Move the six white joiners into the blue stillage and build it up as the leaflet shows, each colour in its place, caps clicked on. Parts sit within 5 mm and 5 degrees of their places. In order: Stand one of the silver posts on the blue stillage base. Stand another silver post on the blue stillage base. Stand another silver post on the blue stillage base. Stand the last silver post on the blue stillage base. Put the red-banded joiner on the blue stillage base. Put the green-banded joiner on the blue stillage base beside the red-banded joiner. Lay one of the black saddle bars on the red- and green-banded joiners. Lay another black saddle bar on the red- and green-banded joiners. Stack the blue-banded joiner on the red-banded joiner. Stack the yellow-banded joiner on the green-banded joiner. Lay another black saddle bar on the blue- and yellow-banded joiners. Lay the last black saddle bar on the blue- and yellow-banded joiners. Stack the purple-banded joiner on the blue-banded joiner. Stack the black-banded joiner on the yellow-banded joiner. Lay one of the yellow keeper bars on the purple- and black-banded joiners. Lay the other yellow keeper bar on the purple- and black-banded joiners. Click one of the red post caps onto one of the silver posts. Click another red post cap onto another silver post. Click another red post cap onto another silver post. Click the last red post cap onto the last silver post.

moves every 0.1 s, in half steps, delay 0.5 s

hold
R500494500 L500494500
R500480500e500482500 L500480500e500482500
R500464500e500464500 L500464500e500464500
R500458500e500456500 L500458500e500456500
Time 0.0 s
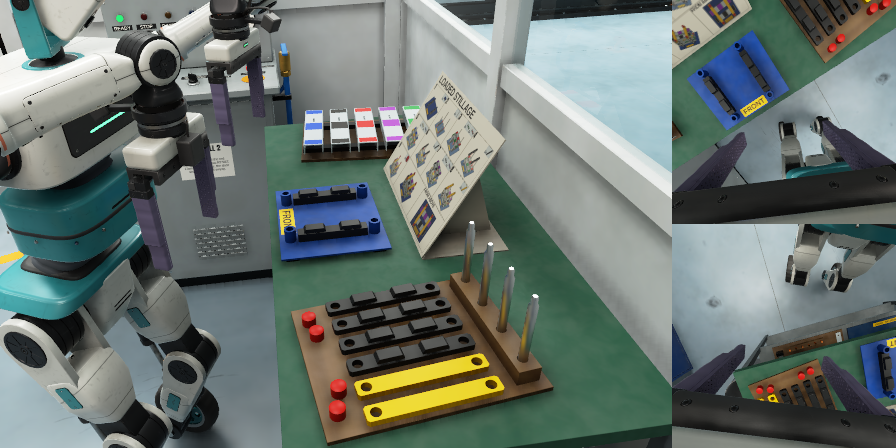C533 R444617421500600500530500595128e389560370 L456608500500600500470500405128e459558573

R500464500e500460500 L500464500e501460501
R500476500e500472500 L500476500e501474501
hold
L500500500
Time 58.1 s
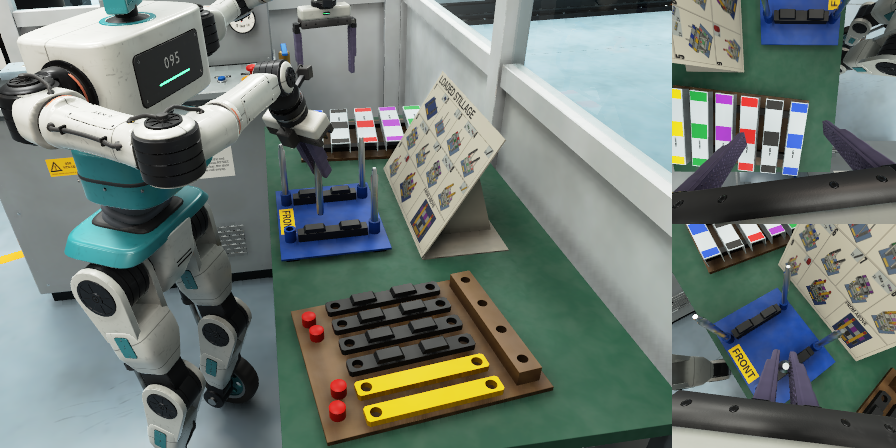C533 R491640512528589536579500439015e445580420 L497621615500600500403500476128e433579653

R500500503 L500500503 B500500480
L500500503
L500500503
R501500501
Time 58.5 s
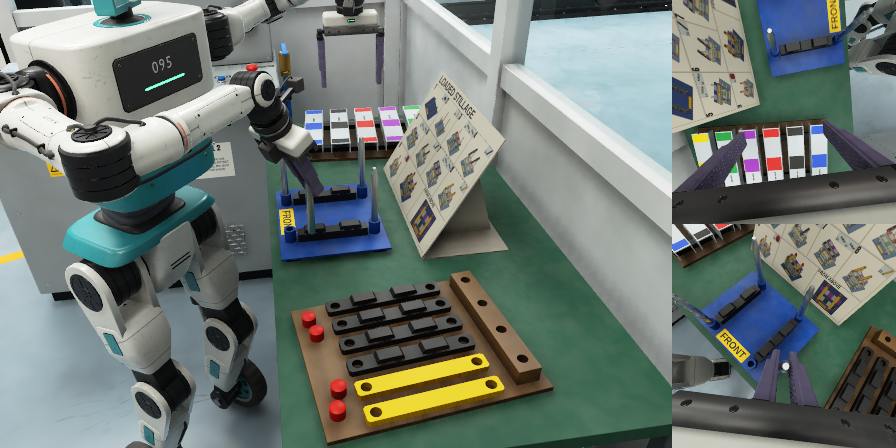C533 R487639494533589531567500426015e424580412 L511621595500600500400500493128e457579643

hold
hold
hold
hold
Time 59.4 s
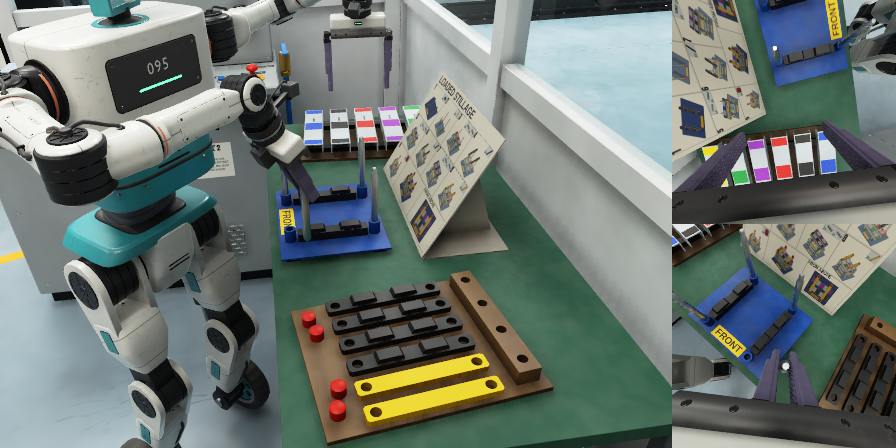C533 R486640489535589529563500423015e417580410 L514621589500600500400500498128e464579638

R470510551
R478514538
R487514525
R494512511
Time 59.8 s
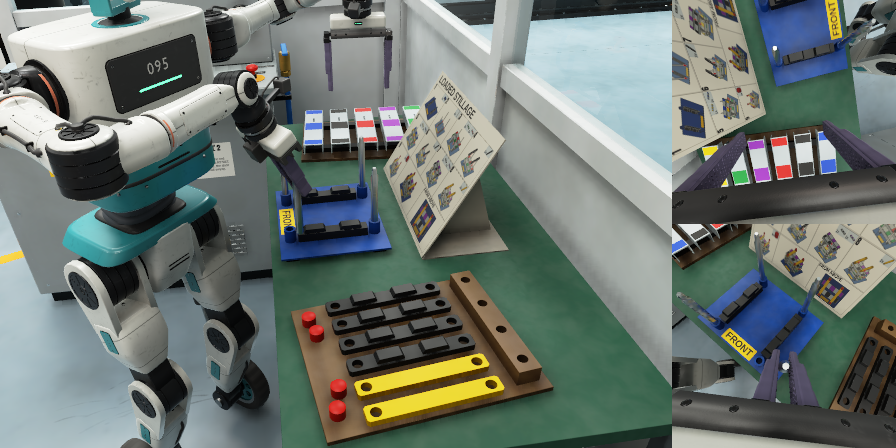C533 R481640498535589529563500423015e420579413 L514621589500600500400500498128e464579638

R499510501
R500510500
R500510500
R500510500
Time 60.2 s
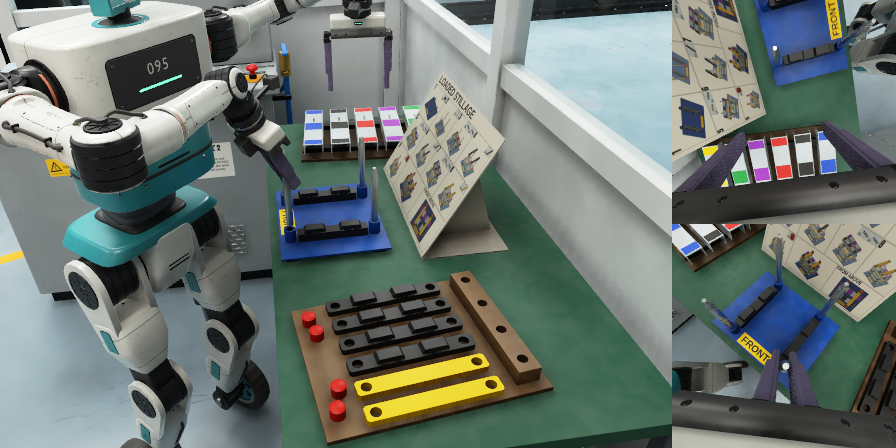C533 R475643508535589528563500423015e425580418 L514621589500600500400500498128e464579638

R500510500
R500516500
R500522500
R500524500
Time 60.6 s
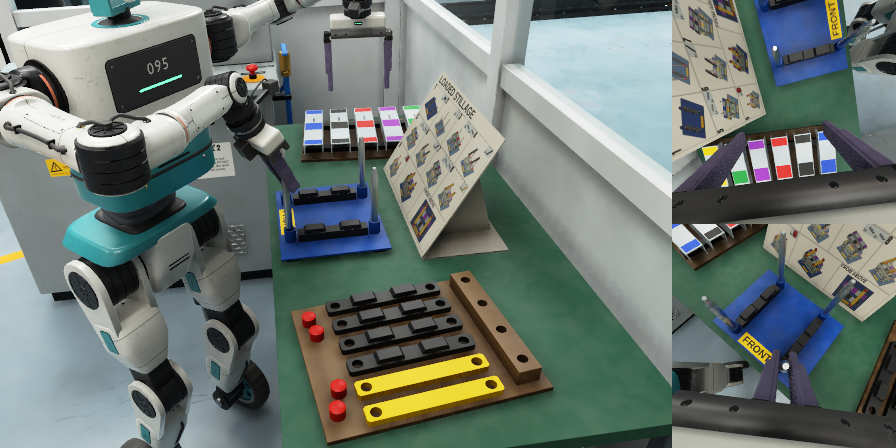C533 R475645509535589529563500423015e426582419 L514621589500600500400500498128e464579638

R500522500
R499518499
R499512499
R500506500
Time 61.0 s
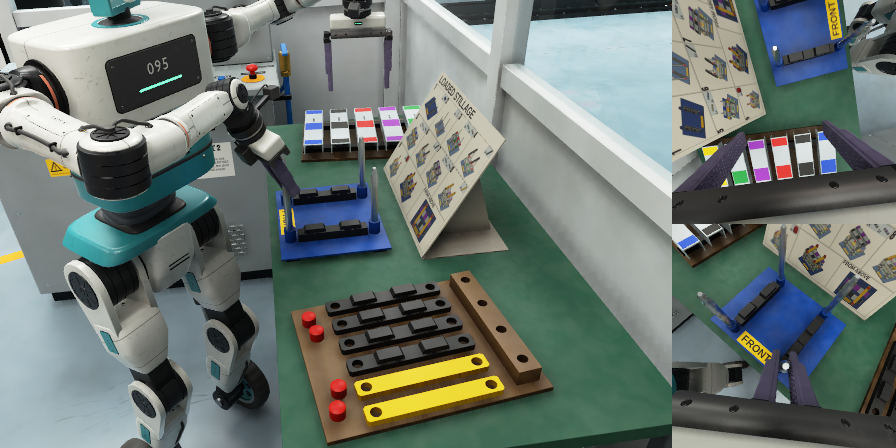C533 R475648509535589529563500423015e426583419 L514621589500600500400500498128e464579638

hold
hold
R500502500500500500523
hold
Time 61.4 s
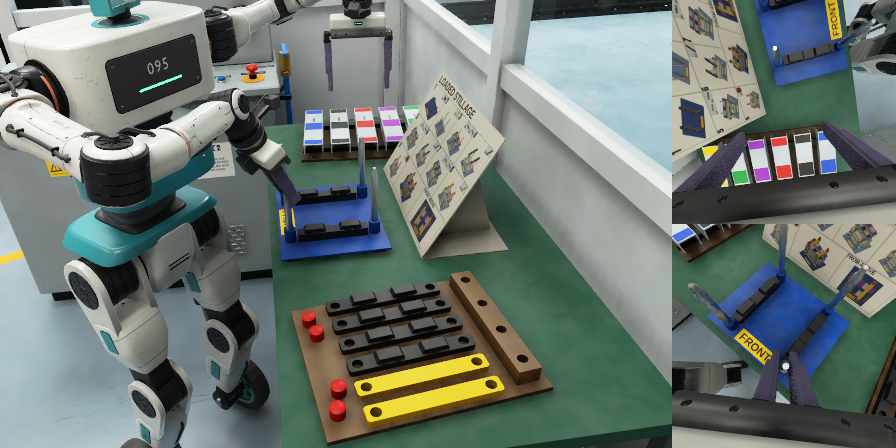C533 R475653509535589529563500423015e425586419 L514621589500600500400500498128e464579638

hold
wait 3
R500488500 L501504507500500500460
R500470500 L505514520500500500460e481492506
R500450500 L508524539500500500460e471488510
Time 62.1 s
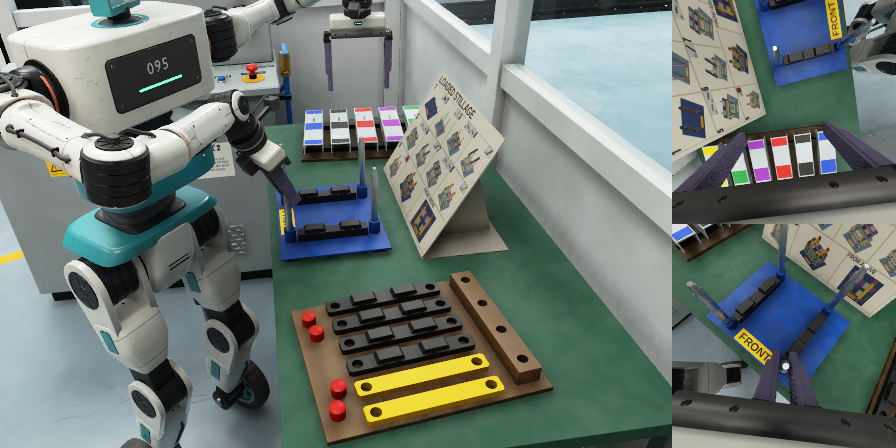C533 R475653509535589529563500423015e425587419 L514621589500600500400500498128e464579638

R500430500 L513534553500500500460e461490513
R503418492499502501500e497448497 L515542565500500500468e460496515
R509416474497506503500e489444488 L514548573
R514436444497514505500 L514550576
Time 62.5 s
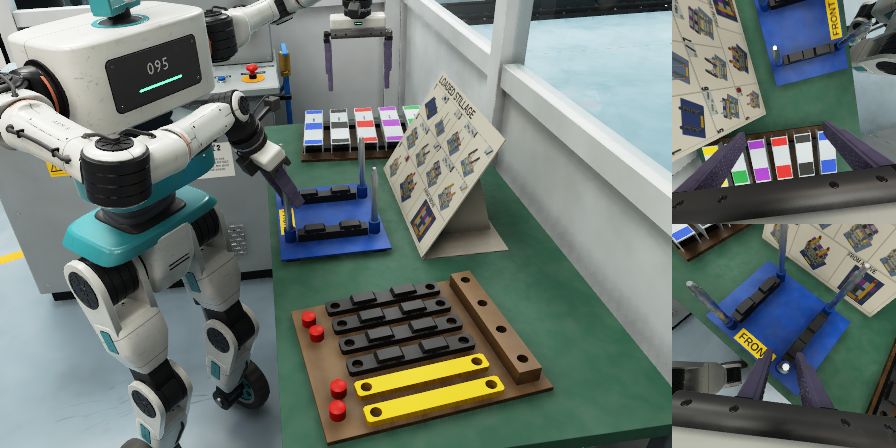C533 R475652509535589529563500423038e425586419 L514621590500600500400500498128e463579638

R518470412495524510500 L513552577
R519494392494528511500 L511552579
R515500388494528511500 L510552580
R509500387494530511500 L510552580500502497500
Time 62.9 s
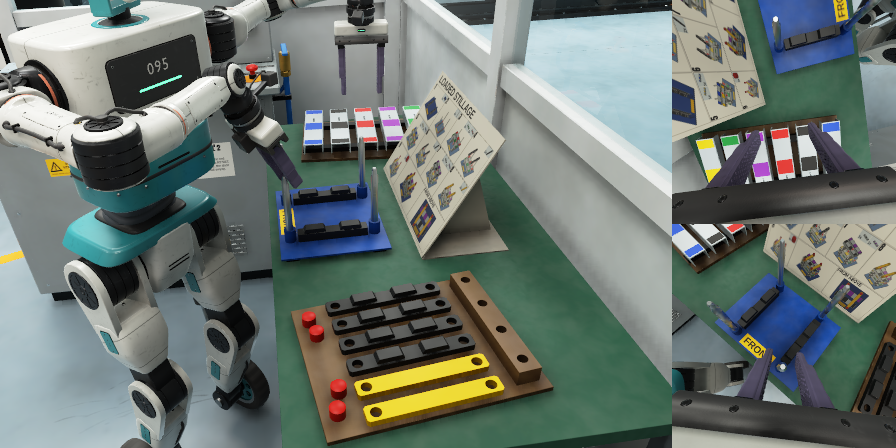C533 R475638508535589528563500422038e425578419 L517628601499600500400499498069e456577641

R504500387494530511500 L508550581e484508503
R498502387494530514500 L506548575e496510501
R492502386494528514500 L503542564e496506501
R485500387495528512500 L501532550e500504500
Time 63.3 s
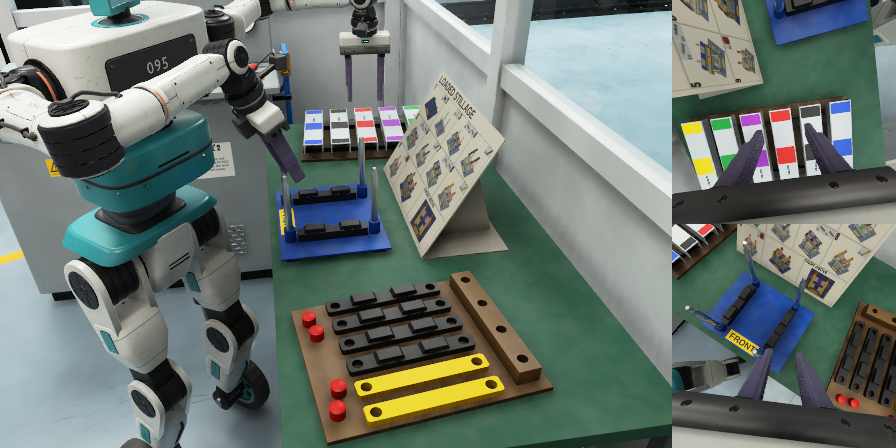C533 R479630491533592520550501414038e419572412 L520640617499600500400499498068e449577642

R479500390498530513500 L501522537
R474500392498530513500 L500514521
R471498392498530513500 L502506509
R464500393499530514500
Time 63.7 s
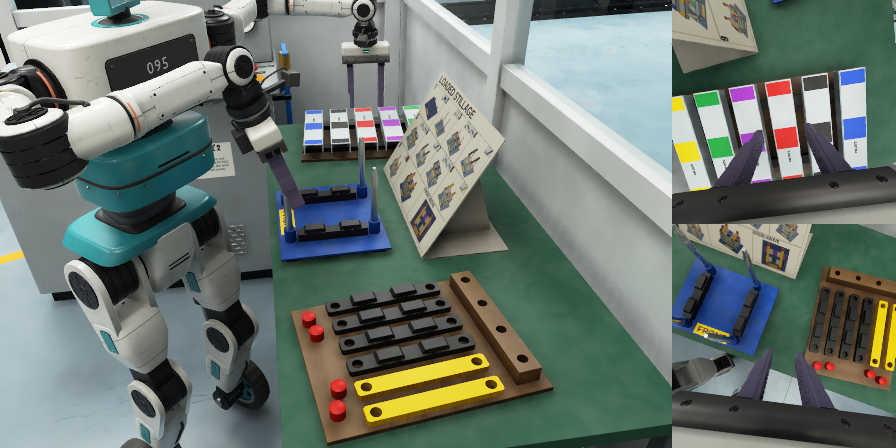C533 R480630466528596509530501405038e410571405 L521651635500600499400500499068e447578643

R458500396499530514500e454494482
R453500400499530514500e457492485
R449498404499530514500e455496486
R447498411501528513500e460502488
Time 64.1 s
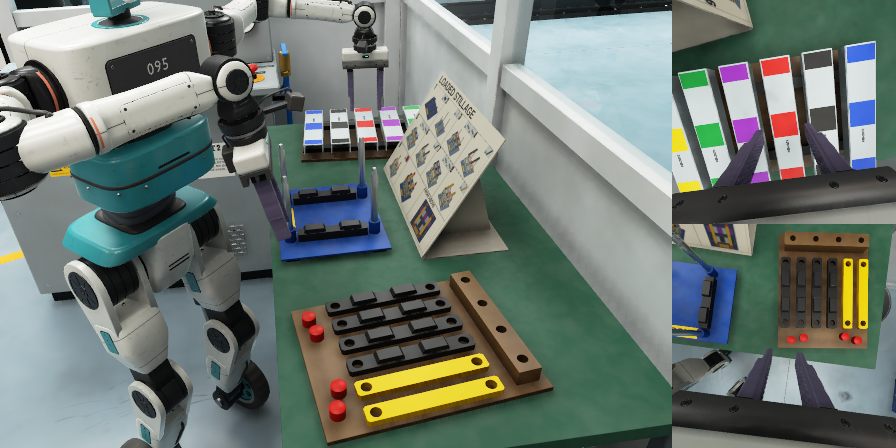C533 R476630442520598502508501400038e400570399 L521656643500600499400500499068e447578643

R451500424502526511500e465498491
R459500442502520509500e473496494
R471500459501514507500e480500496
R483498475501508504500
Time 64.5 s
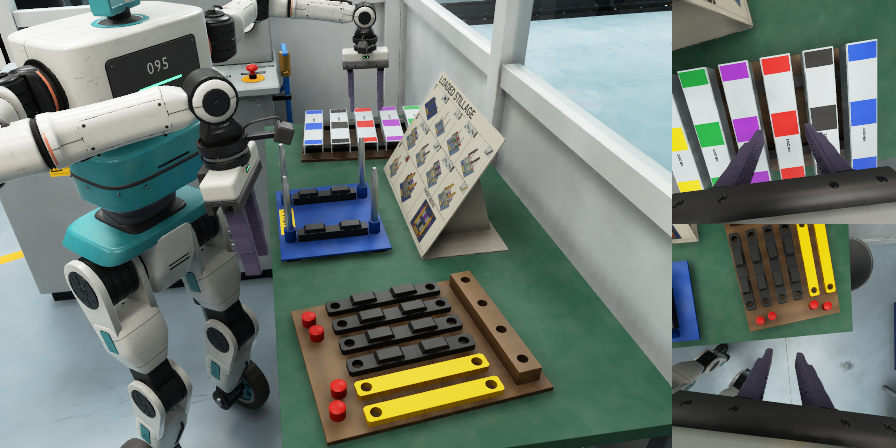C533 R467629419510599499485501401038e390570395 L522656643500600500400500499068e447578643

R492500491
R499500499
hold
hold
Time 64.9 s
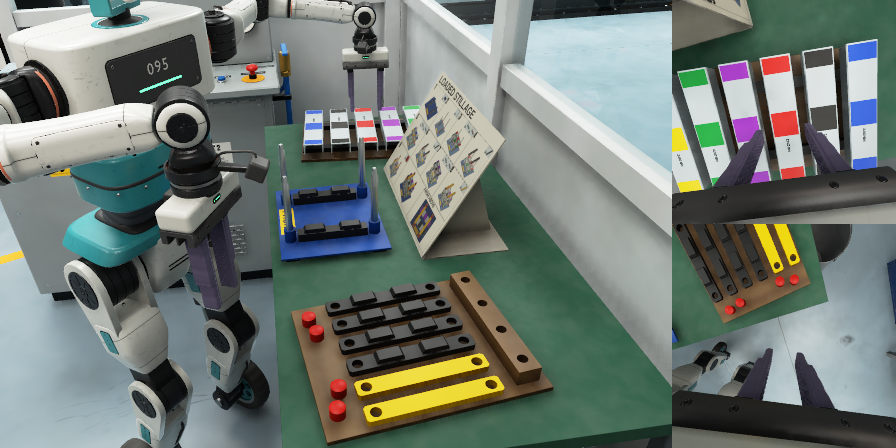C533 R456629402502600500467500406038e381570392 L522656643500600500400500499068e447578643

R500500500
L500502500
L497512497
L496526496501500501500
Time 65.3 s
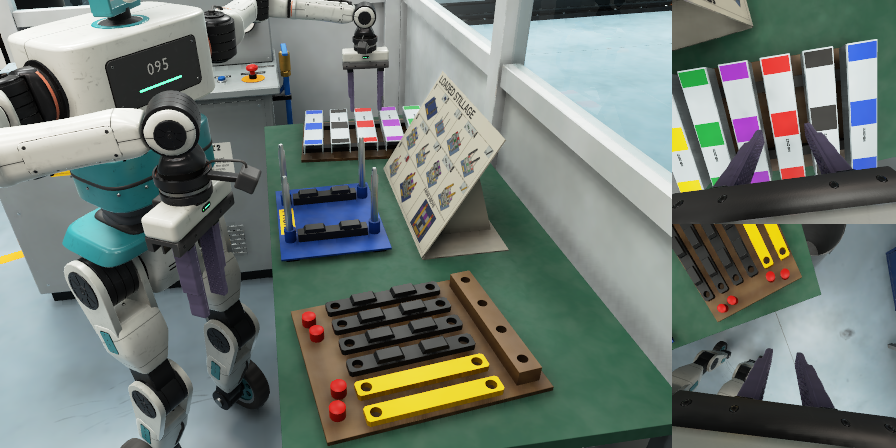C533 R454629399500600501464500407038e380570392 L522656643500600500400500499068e447578643

L497542497
L500552500
L500548500
L500540500
L500528500
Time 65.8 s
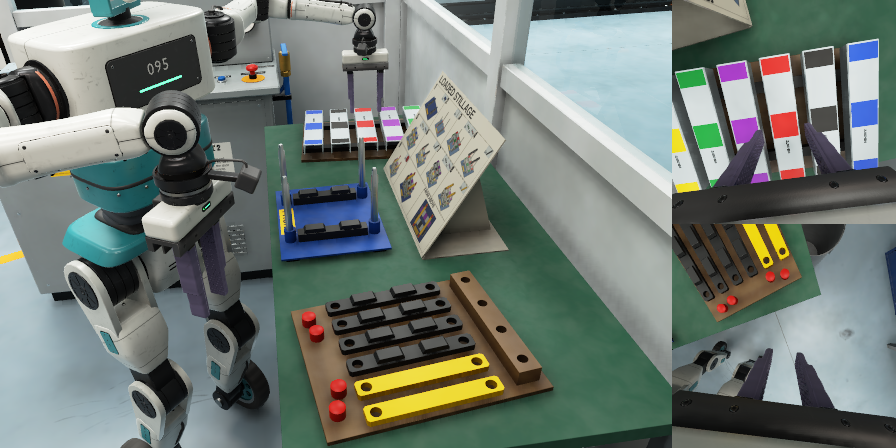C533 R454629399500600500464500407038e380570392 L521658643500600500400500499068e447578643

L500516500
L500508500
hold
hold
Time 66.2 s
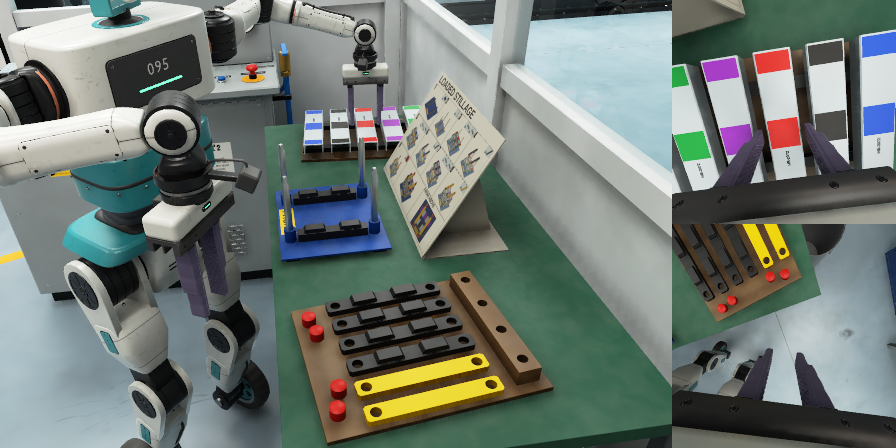C533 R454629399500600500464500407038e380570392 L521669643499600500400499499068e449579642

L500498500500500500460
L499498501500500500460
L499500501500500500460
L500500500500500500460
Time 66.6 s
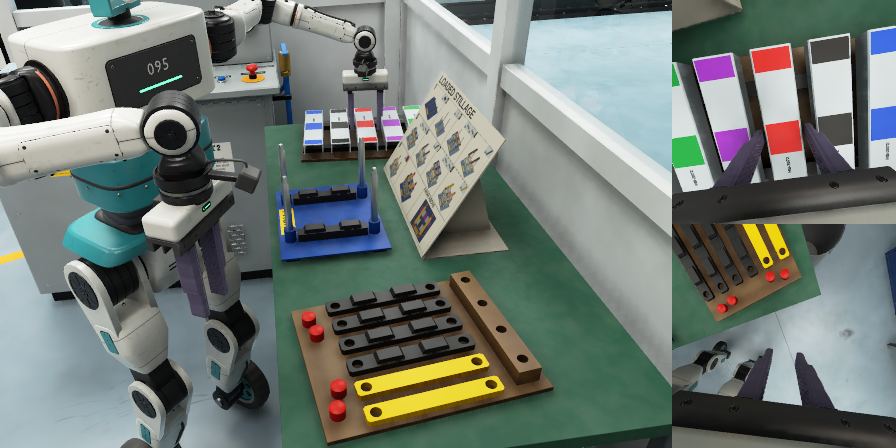C533 R454629399500600500464500407038e380570392 L521672643500600500400500499068e450580642

L500500500500500500490
L500492500500500500490
L500482500500500500490
L500468500
L500458500e487502504
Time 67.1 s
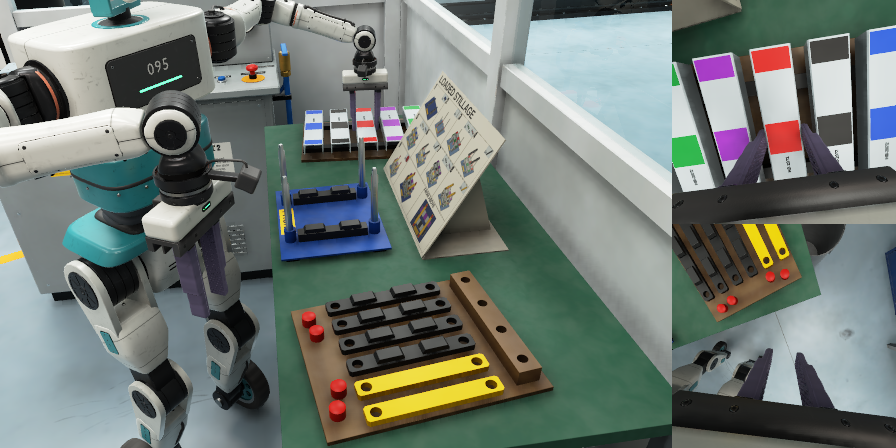C533 R454629399500600500464500407038e380570392 L521672643500600500400500499056e450579642

L500452500
L501456499
L500474500
hold
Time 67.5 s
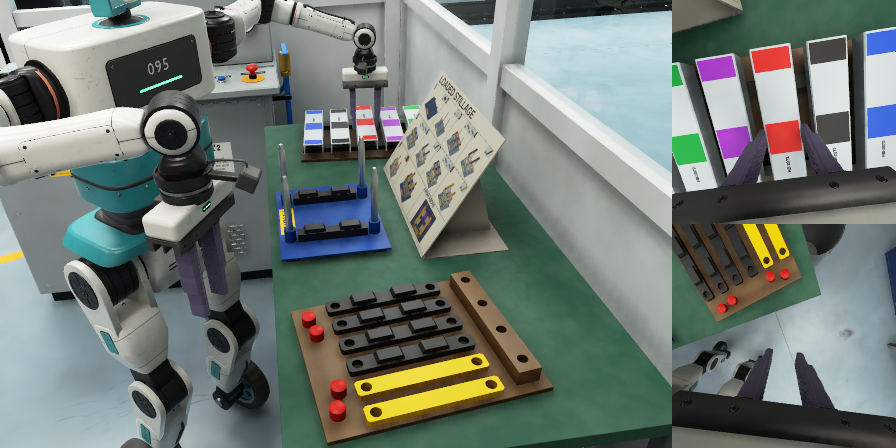C533 R454629399500600500464500407038e380570392 L521669643500600500400500499056e450579642

L500498500
hold
L502496496
L508488485
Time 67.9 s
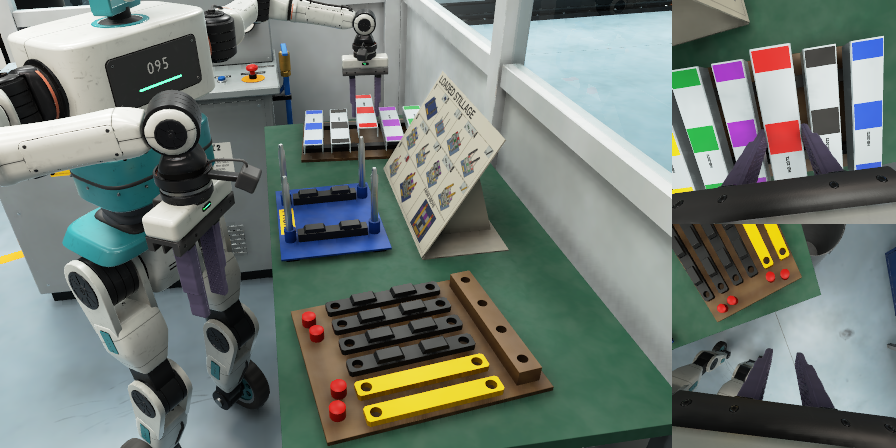C533 R454629399500600500464500407038e380570392 L521660643500600500400500499056e447579643

L514478471
L518466454
L522456440500498500500
L525450426
L527450417500498500500
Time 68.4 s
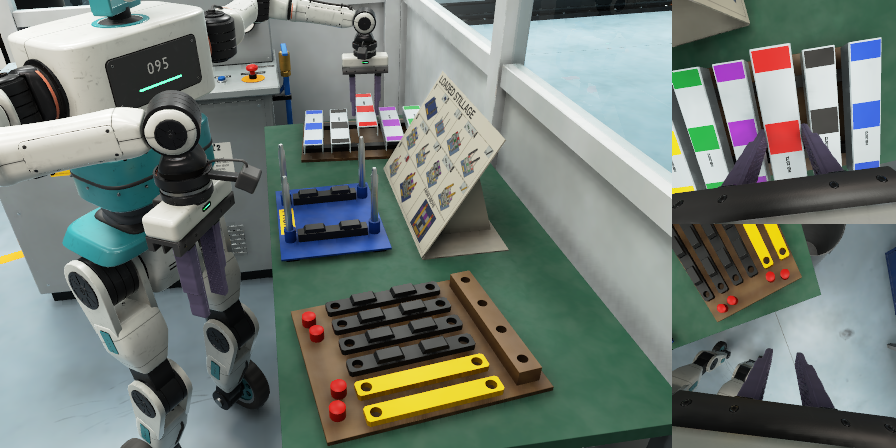C533 R454629399500600500464500407038e380570392 L521660643500600500400500499056e447579643

L525454408
L520456405499498501500
L514458404497498500500
L510462403499498499500e546510483
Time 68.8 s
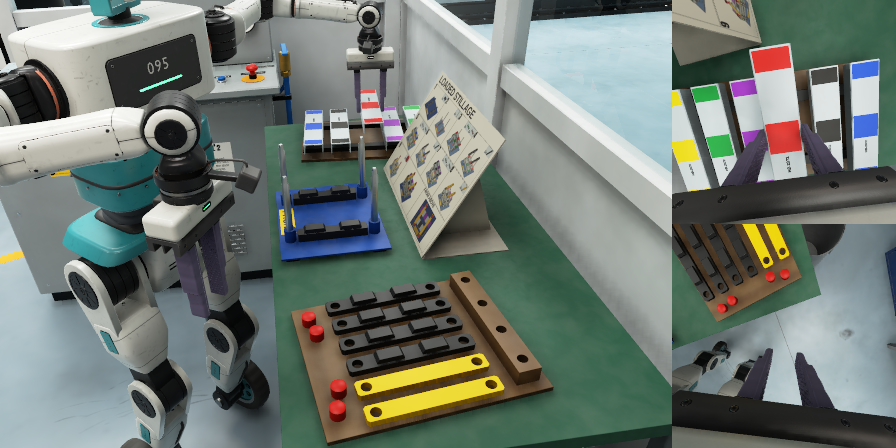C533 R454629399500600500464500407038e380570392 L525653633500600500400500498056e451578642

L506468401500498500500
L500474398499498501500
L494476398499498501500
L489474397
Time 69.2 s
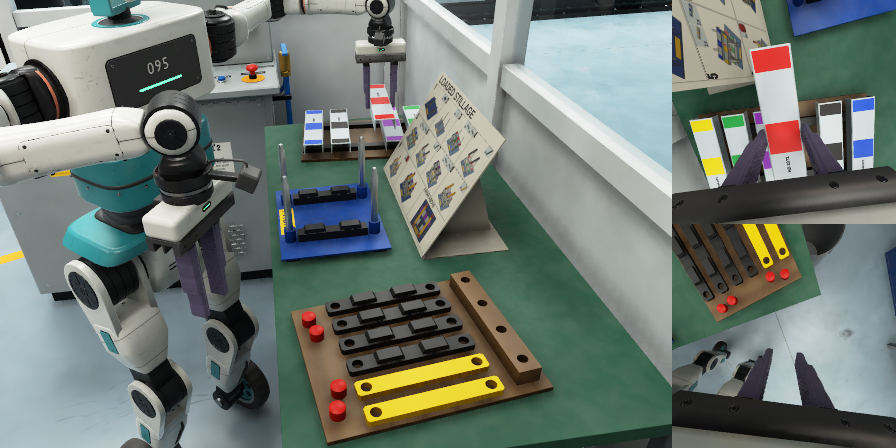C533 R454629399500600500464500407038e380570392 L530643614500600501400500497056e460577639

L482474398500498500500
L476476401
L470480401497498500500
L464486403497496500500
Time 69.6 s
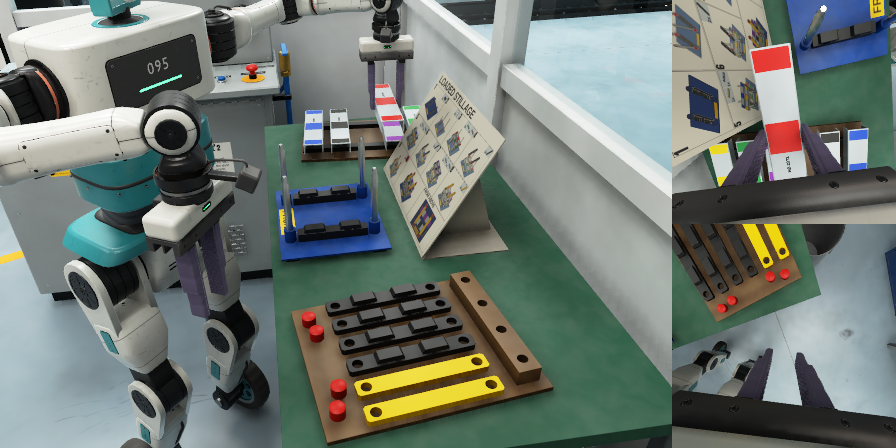C533 R454629399500600500464500407038e380570392 L532636592500600500400500495056e471579635

L459492406
L450498408499498501500
Re500502500 L443500412499498501500e544494450
L440498417500498500500e540490448
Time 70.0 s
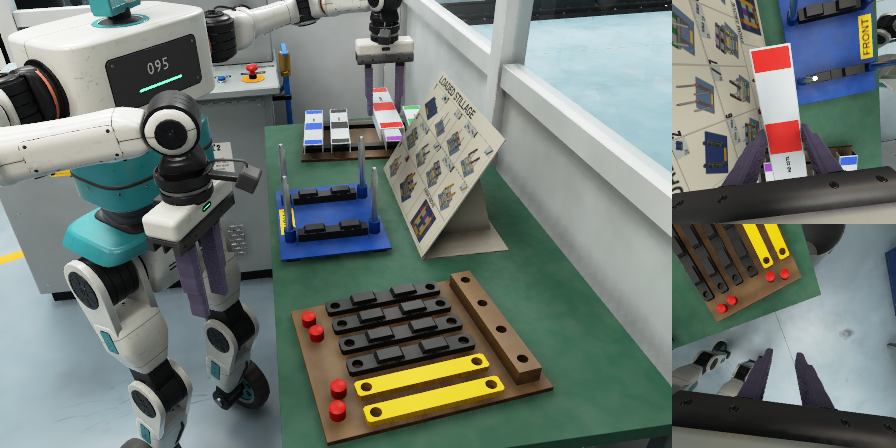C533 R454629399500600500464500407038e380570392 L528631570500600501400500493056e482579627

L442498429500498500500
L447500443499498501500
L460500461
L472500474499498501500
